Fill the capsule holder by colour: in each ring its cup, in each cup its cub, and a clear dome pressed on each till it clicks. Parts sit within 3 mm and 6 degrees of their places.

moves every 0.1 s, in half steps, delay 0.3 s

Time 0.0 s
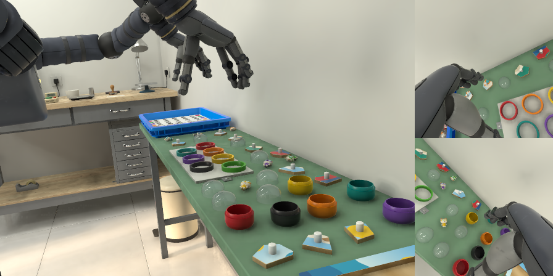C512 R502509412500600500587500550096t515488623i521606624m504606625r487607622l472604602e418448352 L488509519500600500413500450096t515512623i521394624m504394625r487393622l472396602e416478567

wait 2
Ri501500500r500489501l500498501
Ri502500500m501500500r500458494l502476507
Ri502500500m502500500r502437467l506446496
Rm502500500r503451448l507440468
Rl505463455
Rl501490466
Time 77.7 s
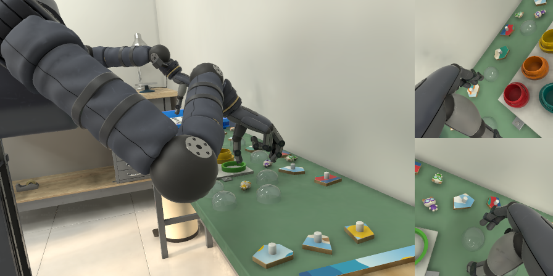C512 R529556441501599512600500496064t515507625i524586625m506586625r490540566l478539559e489532358 L486539544500600500401500513096t515512623i521394624m504394625r487393622l472396602e387487576

R569498412504526498500
R569498412504524498500e489476459
R569498412504524498500e491476463
R569498412504526498500e493480470
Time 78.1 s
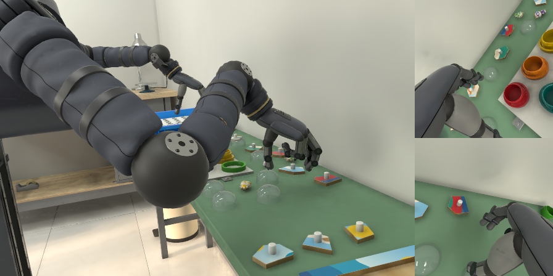C512 R545556422503599516597500478064t515507625i524586625m506586625r490540566l478539560e486528347 L486539544500600500401500513096t515512623i521394624m504394625r487393622l472396602e387487576

R568500413504526498500e494484475
R569498412505524496500
R568498413505524496500
R568498413504526498500
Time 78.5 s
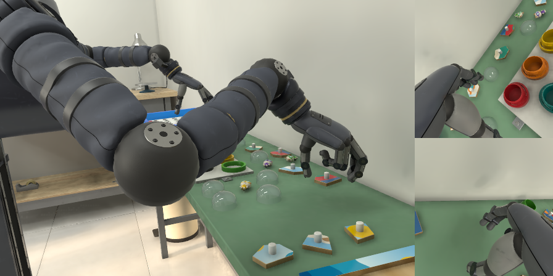C512 R560555402508598518592500460064t515507625i524586625m506586625r490540566l478539560e484524340 L486539544500600500401500513096t515512623i521394624m504394625r487393622l472396602e387487576

R568498413502526497500
R568498413504526495500
R568498413504526495500e515486506
R568496413504524495500e520484513
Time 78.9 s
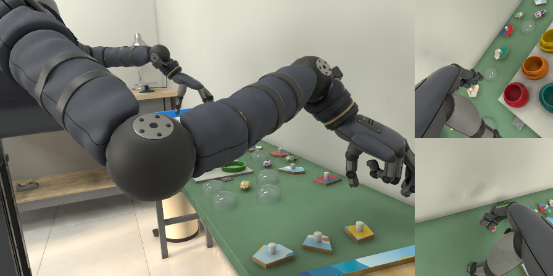C512 R574555384513597520583501444064t515507625i524586625m506586625r490540566l478539560e485521339 L486539544500600500401500513096t515512623i521394624m504394625r487393622l472396602e387487576

R566496417504524495500e524484518
R553498433502520497500
R538500453500514497500
R522500477500508497500
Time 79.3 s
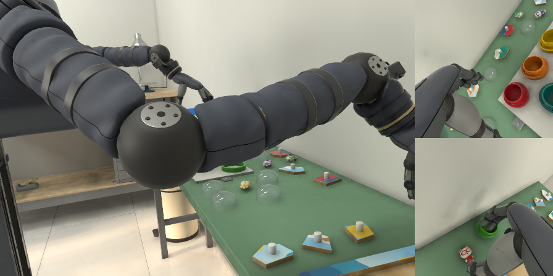C512 R589554365519596520571501430064t515507625i524586625m506586625r490540566l478539560e489518341 L486539544500600500401500513096t515512623i521394624m504394625r487393622l472396602e387486576

R509498492
hold
hold
hold
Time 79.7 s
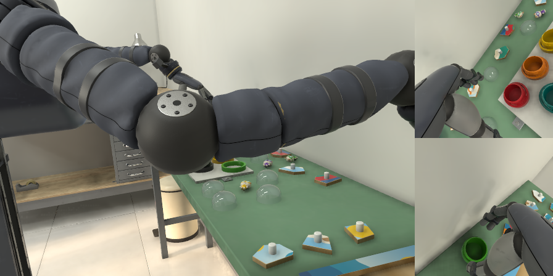C512 R597554356522596519564501423064t515507625i524586625m506586625r490540566l478539560e492517344 L486539544500600500401500513096t515512623i521394624m504394625r487393622l472396602e387487576

R500514500
R500530500
R499548502
R499556502
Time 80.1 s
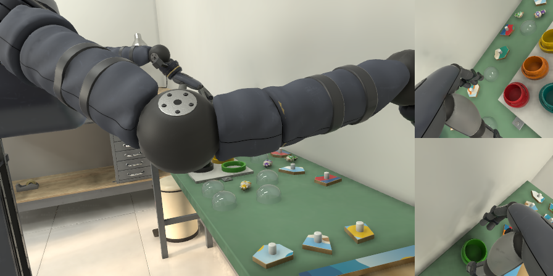C512 R597555355522596519564500423064t515507625i524586625m506586625r490540566l478539560e492517344 L486539544500600500401500513096t515512623i521394624m504394625r487393622l472396602e387487576

R500546500
R500526497
R500510500
hold
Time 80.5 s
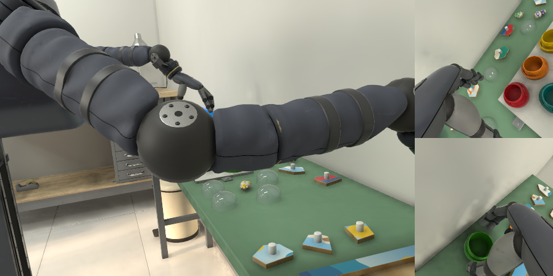C512 R596566356522596519564500423064t515507625i524586625m506586625r490540566l478539560e491521346 L486539544500600500401500513096t515512623i521394624m504394625r487393622l472396602e387487576

hold
Rt500503500i500496500m500496500
Rt500504500i500495500m500495500
Rt500504500i500495500m500495500
Rt500504500i500495500m500495500
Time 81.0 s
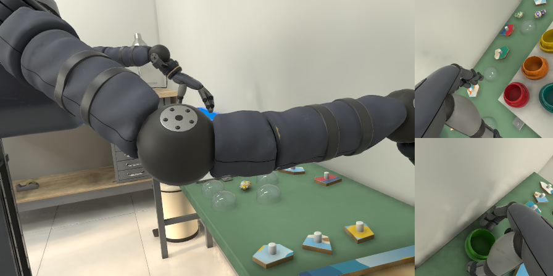C512 R597567356522596519564500423064t515507625i524586625m506586625r490540566l478539560e491521346 L486539544500600500401500513096t515512623i521394624m504394625r487393622l472396602e387487576

Rt500504500i500495500m500495500
Rt500504500i500495500m500495500
Rt500499500i500495500m500499500
Ri500495500m500501500
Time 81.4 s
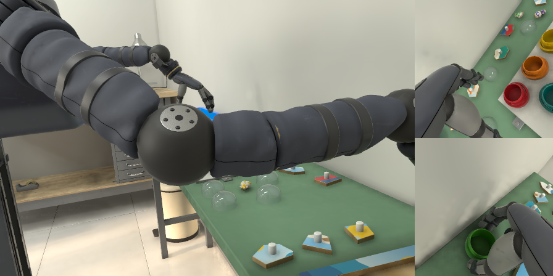C512 R597567356522596519564500423052t515512625i524579626m506580625r490540566l478539560e491521346 L486539544500600500401500513096t515512623i521394624m504394625r487393622l472396602e387487576

Rt500503500i500499500m500498500
Rt500511499i499498499m500495499r500500498l501501499
Rt501517498i499495499m500493498r500500497l501500497
Ri499494499m500493498r500500497l501500497
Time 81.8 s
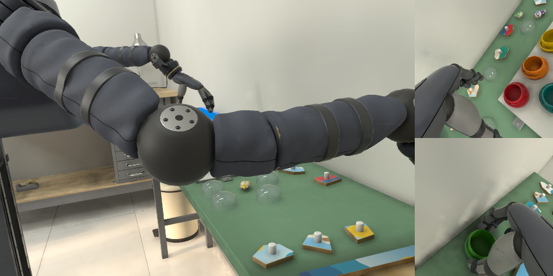C512 R597567356522596519564500423051t515511625i524574626m506578625r490540566l478539560e491521346 L486539544500600500401500513096t515512623i521394624m504394625r487393622l472396602e387487576

Rt501516498i499492499m500492498r500500497l501500497
Rr500500497
Rr500500497l500500498
Rr500500497l500500498
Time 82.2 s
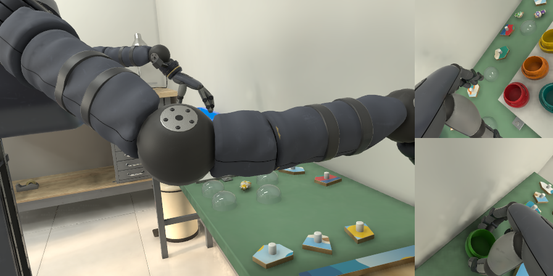C512 R597567356522596519564500423047t515514624i524575625m506577625r490540563l479539557e491521346 L486539544500600500401500513096t515512623i521394624m504394625r487393622l472396602e387487576

hold
Rt500515498i500492499r500501498l500501498
R500494500
R499486502
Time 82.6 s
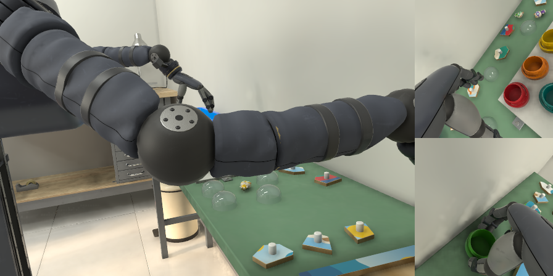C512 R597567356522596519564500423047t515514624i523575625m506577625r490540559l479539554e491521346 L486539544500600500401500513096t515512623i521394624m504394625r487393622l472396602e387487576

R496468505i499493499r499501499l500501499
R490454513500498500500
R475452533500496500500
R459464554500492500500r500501499l500501499e485498476
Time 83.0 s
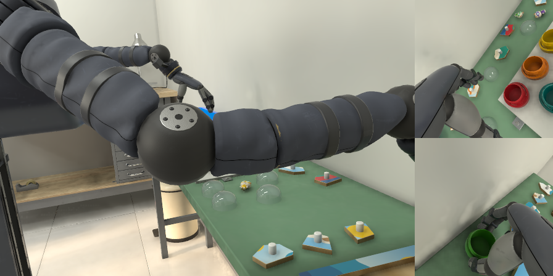C512 R596564356522596519564500423047t515514624i524575625m506577625r490541558l479541552e491520345 L486539544500600500401500513096t515512623i521394624m504394625r487393622l472396602e387487576

R445482573500490500500
R437494583500488500500
R435500589500488500500
R435500589499488502500
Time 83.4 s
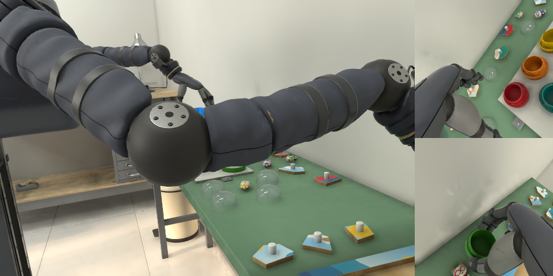C512 R588556367522596520568500427047t515514624i524575625m506577625r490542556l478542551e488520341 L486539544500600500401500513096t515512623i521394624m504394625r487393622l472396602e387487576

R435502589500488503500e492516507
R435502589502488501500e496514509
R435500589502488501500
R436500587502488501500
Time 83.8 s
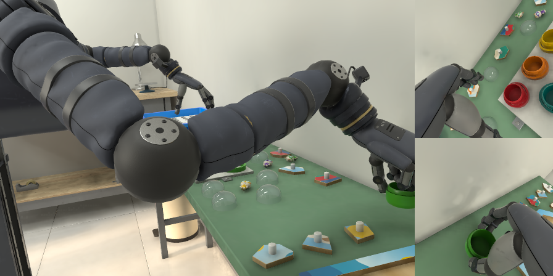C512 R574556386520596521574499433047t515514624i524575625m506577625r490542556l478542551e485524341 L486539544500600500401500513096t515512623i521394624m504394625r487393622l472396602e387487576

R436500587500488500500
R436500587500488500500
R435500589499488502500e508520539
R435500589499488502500e510518543
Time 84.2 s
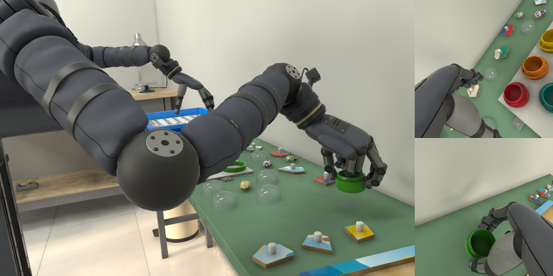C512 R561556405518596523579500439047t515514624i524575625m506577625r490542556l478542551e484529346 L486539544500600500401500513096t515512623i521394624m504394625r487393622l472396602e387487576

R436500587500488500500e509522547
R436500587502488501500e507524553
R435500589502488501500t502515498r500501499e508522559
R435500589500488500500
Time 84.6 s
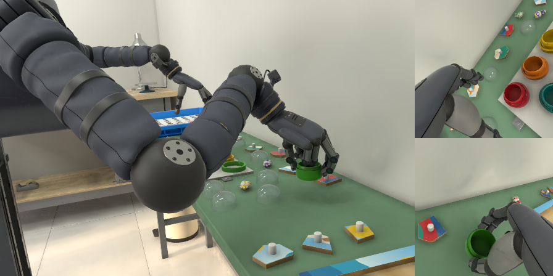C512 R547556424516596524584499446047t515514624i524575625m506577625r490542556l478542551e486534355 L486539544500600500401500513096t515512623i521394624m504394625r487393622l472396602e387487576

R436500587500488500500
R436500587502488501500
R436500587502488501500e500514573
R436500587500488500500e502508574
